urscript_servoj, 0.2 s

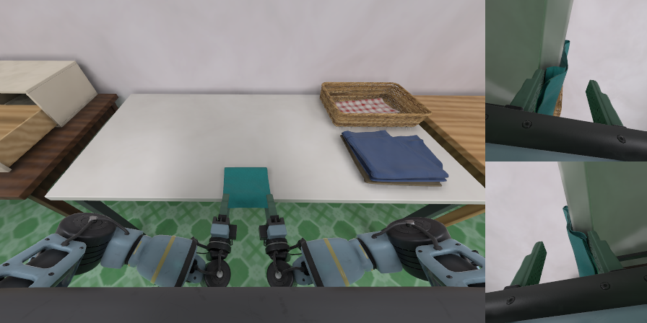R joints 74 26 -116 106 -52 -96 24, 456 -88 12, 100 8 1, 1 1 -100, 58. L joints 76 20 -117 103 -49 -98 23, 459 54 12, 100 -9 1, -1 -1 100, 58. Torso joints 404. Base. Head 0 50. Camera 192 0 545, 64 0 -77, 0 -100 0
servoj([1.2995, 0.4558, -2.0188, 1.8443, -0.9051, -1.6829, 0.4211]) # right
rq_move(121) # right
servoj([1.3194, 0.3559, -2.0345, 1.7898, -0.8545, -1.7050, 0.4007]) # left
rq_move(120) # left
set_torso([0.404])
set_base([0.000, 0.000, 0.0000])
set_head([-0.0016, 0.8716])

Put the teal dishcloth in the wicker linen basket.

servoj([1.3005, 0.4580, -2.0179, 1.8536, -0.9061, -1.6869, 0.4141]) # right
servoj([1.3203, 0.3585, -2.0333, 1.8046, -0.8563, -1.7120, 0.3908]) # left
set_base([0.000, 0.000, 0.0001])
